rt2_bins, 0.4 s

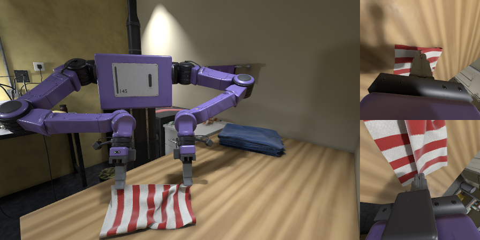R 433 -66 883, 41 -7 -91, 90 -13 42, 2. L 465 156 881, 41 -6 -91, 90 -14 41, 3. Base. Camera 929 16 1230, -94 23 -26, 23 97 1

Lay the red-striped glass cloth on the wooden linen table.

0 114 129 110 127 121 128 255 114 129 110 127 121 128 242 128 128 128
